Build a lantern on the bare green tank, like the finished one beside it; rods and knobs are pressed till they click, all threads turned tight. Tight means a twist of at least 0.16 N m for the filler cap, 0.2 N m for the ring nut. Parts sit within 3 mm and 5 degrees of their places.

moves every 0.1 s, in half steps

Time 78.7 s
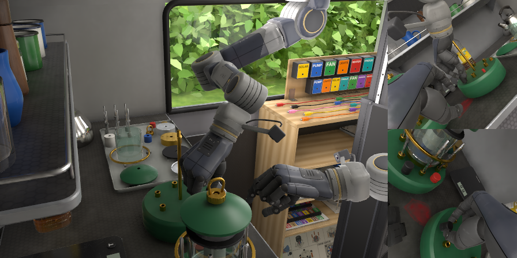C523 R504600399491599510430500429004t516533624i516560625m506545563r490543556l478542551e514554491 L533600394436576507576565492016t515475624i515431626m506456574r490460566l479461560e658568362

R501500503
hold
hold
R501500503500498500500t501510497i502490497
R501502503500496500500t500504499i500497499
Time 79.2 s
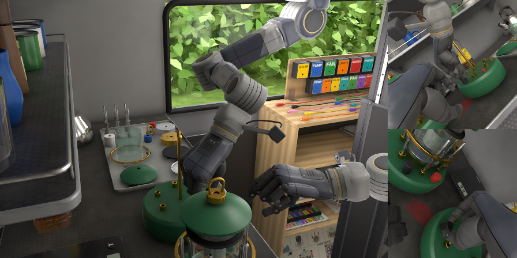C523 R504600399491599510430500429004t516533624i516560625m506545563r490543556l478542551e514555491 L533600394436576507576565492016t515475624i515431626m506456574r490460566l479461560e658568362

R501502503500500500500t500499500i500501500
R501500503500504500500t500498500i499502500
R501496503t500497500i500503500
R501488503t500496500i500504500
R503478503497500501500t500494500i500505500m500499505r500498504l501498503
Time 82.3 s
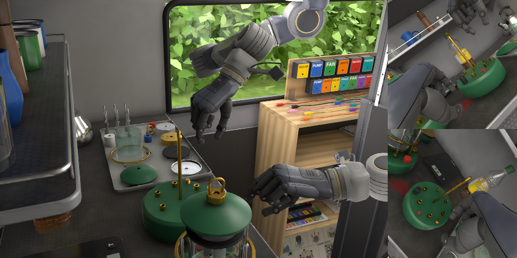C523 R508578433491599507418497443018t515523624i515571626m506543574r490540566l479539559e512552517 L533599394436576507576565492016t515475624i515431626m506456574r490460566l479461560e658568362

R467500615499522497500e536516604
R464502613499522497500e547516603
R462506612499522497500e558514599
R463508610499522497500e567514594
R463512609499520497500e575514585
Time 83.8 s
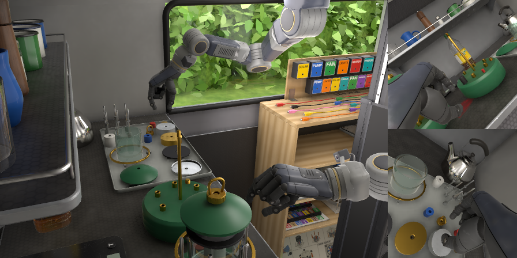C523 R474591521500600502400500500018t515523624i515571626m506543574r490540566l479539559e562561567 L533599394436576507576564492016t515475624i515431626m506456574r490460566l479461560e658568362

R462534588498518499500e509504500
R468534574498514499500e503504497
R475534559499510502500e502504496
R480530544
R487524529
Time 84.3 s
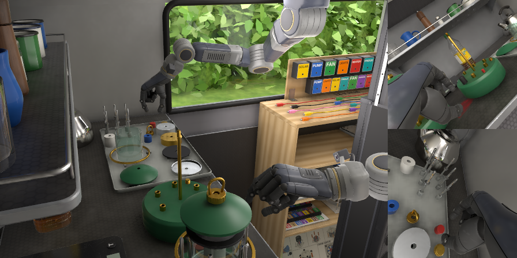C523 R464602543500600500401500513018t515523624i515571626m506543574r490540566l479539559e563562566 L532599395436576507576564492016t515475624i515431626m506456574r490460566l479461560e658568362

R496514514500502500500
hold
hold
hold
hold
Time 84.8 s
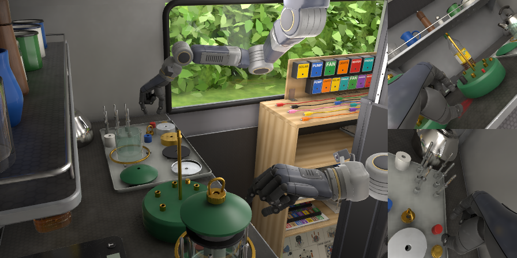C523 R463604545500600500401500514018t515523624i515571626m506543574r490540566l479539559e563563566 L533599394436576507576564492016t515475624i515431626m506456574r490460566l479461560e658568362

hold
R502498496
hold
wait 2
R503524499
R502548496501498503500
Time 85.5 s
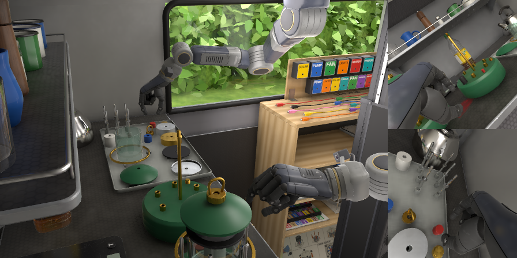C523 R463605544500600500401500514018t515523624i515571626m506543574r490540566l479539559e563564565 L533599394436576507576564492016t515475624i515431626m506456574r490460566l479461560e658568362

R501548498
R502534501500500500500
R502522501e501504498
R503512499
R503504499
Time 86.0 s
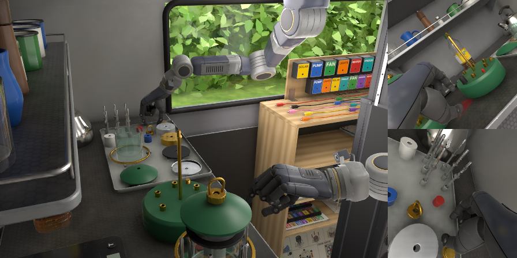C523 R463615544500600500401500513018t515523624i515571626m506543574r490540566l479539559e565567563 L533600394436576507576564492016t515475624i515431626m506456574r490460566l479461560e658568362

hold
hold
hold
R489474491490510502500
R475450482478522505500
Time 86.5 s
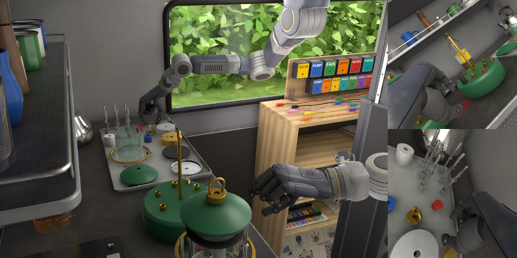C523 R461612542498600495402500519018t515523624i515571626m506543574r490540566l479539559e564567563 L533599395436576507576564492016t515475624i515431626m506456574r490460566l479461560e658568362

R468448474470528508500
R466458473469528510500
R470474475477522507500e478502490
R476488480487514505500
R487496490494506504500
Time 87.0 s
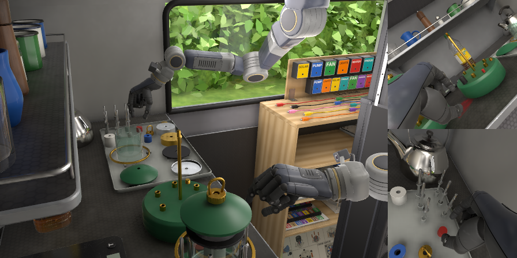C523 R453604536490596476407500538018t515523624i515571626m506543574r490540566l479539559e557568560 L532599394436576507576564492016t515475624i515431626m506456574r490460566l479461560e658568362

hold
hold
hold
hold
R503522499
R504546500
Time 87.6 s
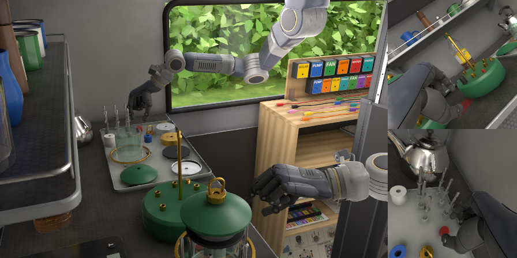C523 R452608535489596475408500538018t515523624i515571626m506543574r490540566l479539559e558569559 L533599394436576507576564492016t515475624i515431626m506456574r490460566l479461560e658568362

R504548502
R502536501
R503522499
R503510499e497498501
R502504501
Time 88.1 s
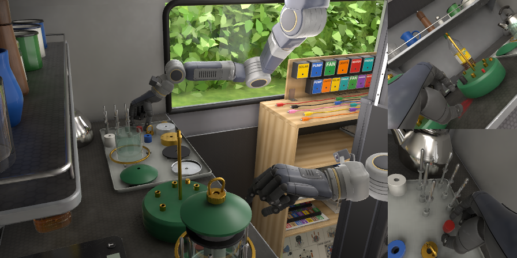C523 R452616535489596475408500538018t515523624i515571626m506543574r490540566l479539559e559572556 L533599394436576507576564492016t515475624i515431626m506456574r490460566l479461560e658568362

R502500501
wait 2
Rt500504500i500493499
hold
Rt500504500i500494500
Rt500504500i501496500
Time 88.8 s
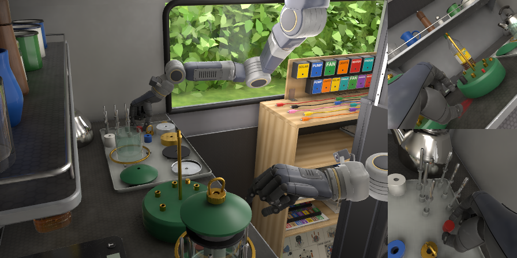C523 R452616535489596475408500538012t515527624i515565625m506543574r490540566l479539559e559572557 L533600394436576507576564492016t515475624i515431626m506456574r490460566l479461560e658568362

Rt500504500i501496500
Rt500504500i501495500
Rt500502499i500496499
Rt501508498i501492497m500500498r500500498l500500498
Rt501513496i502487495m500500497r500500497
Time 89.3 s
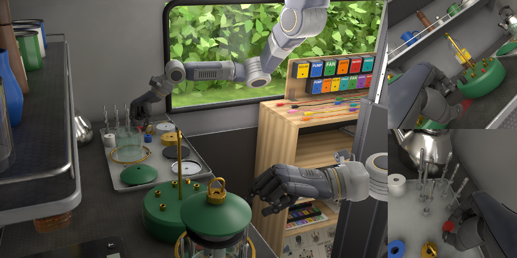C523 R452616535489596475408500538008t515529624i516562625m506543574r490540566l479540559e559572557 L533600394436576507576564492016t515475624i515431626m506456574r490460566l479461560e658568362

Rt501514496m500500497r500500497l501500497
Rt501515496i501488496m500500497r500500497
Rm500500497r500500497l501501498
Rm500500497r500500497l500500498
Ri502487496m500500497r500500497l500500498
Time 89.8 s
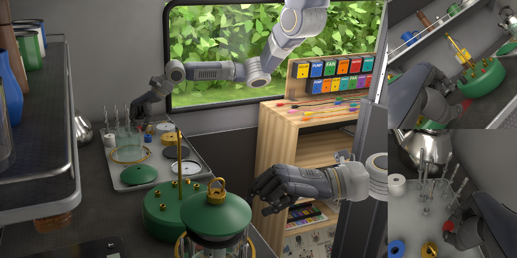C523 R452616535489596475408500538007t515530624i515561625m507543569r490540561l479540555e559572557 L533599394436576507576564492016t515475624i515431626m506456574r490460566l479461560e658568362

hold
R503482497m500500497r500501497l500501498
R505452494
R512426479500496500500m500500497l500501498
R522412457501488498500e488472521
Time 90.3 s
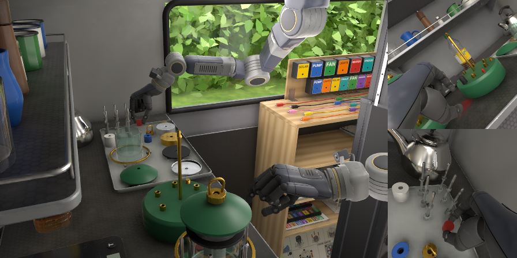C523 R453609534489596475407500538007t515530624i515561625m507544565r490541558l479541553e559570558 L532600395436576507576564492016t515475624i515431626m506456574r490460566l479461560e658568362

R528414438501482498500m500501498r500501499l500501499e486470522
R537426420500478500500e485478513
R542440409500476500500e485488504
R545454402498474499500r499501499e478490499
R547464398498474499500e476494495
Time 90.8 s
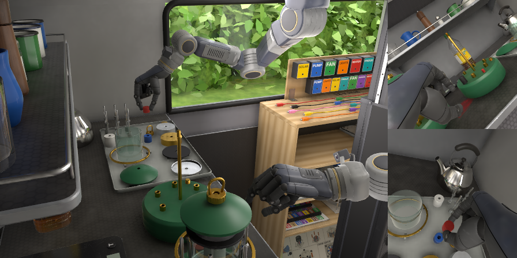C523 R464588511495596473401500517007t515530624i515561625m507545563r490542556l478542551e554565561 L533600394436576507576564492016t515475624i515431626m506456574r490460566l479461560e658568362

R547472396500476500500e470496488
R547480396500476500500e467496485
R548486395498476499500e463498481
R548490395498476499500e459500475
R548494395500476500500e455500468
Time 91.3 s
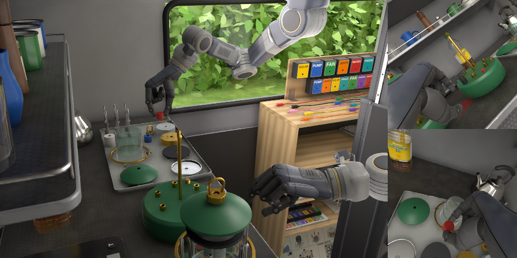C523 R477583481502596473400500494007t515530624i515561625m507545563r490542556l478542551e545565556 L533600394436576507576564492016t515475624i515431626m506456574r490460566l479461560e658568362

R548500395500476500500e451500462
R551504394500476500500e451502458
R548506395500476500500e452502452
R548510395498476499500e453502445
R550516395498476499500e457502441
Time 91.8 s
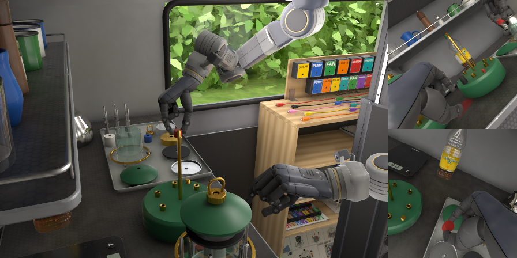C523 R489584454507596474404500473007t515530624i515561625m507545563r490542556l478542551e531565543 L533599394436576507576564492016t515475624i515431626m506456574r490460566l479461560e658568362

R549518397500476500500e459502435
R548522401500476500500e465504433
R545528406497478501500e472506437
R539530419497482501500
R534530434500486500500
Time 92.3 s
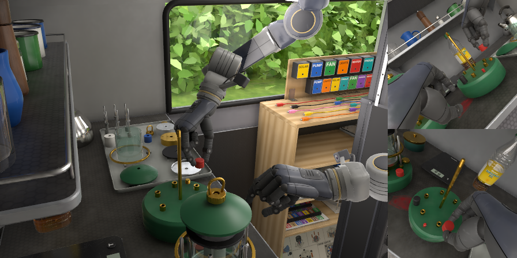C523 R504592425513596477413500451007t515530624i515561625m507545563r490542556l478542551e522566526 L533600394436576507576564492016t515475624i515431626m506456574r490460566l479461560e658568362

R527530451500492500500
R520528465
R513520482
R507508494
hold
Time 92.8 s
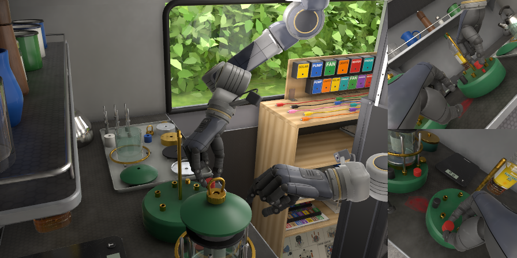C523 R508598416514596477415500448007t515530624i515561625m507545563r490542556l478542551e522568518 L533600394436576507576565492016t515475624i515431626m506456574r490460566l479461560e658568362

hold
hold
hold
R501500503
R500500504
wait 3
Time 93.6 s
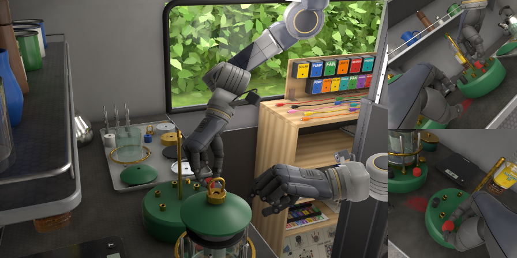C523 R508598416514596477415500448007t515530624i515561625m507545563r490542556l478542551e523569519 L533600394436576507576565492016t515475624i515431626m506456574r490460566l479461560e658568362

R499500502497500501500
R499504502
R499508502
R501510503e500498504
R501510503
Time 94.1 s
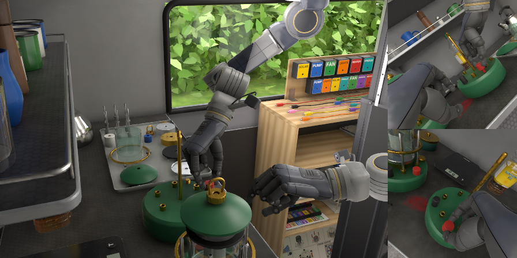C523 R508600416514596476415500448007t515530624i515561625m507545563r490542556l478542551e523569520 L533599394436576507576565492016t515475624i515431626m506456574r490460566l479461560e658568362

R502510501
R502510501
R501508503
R501504503
hold
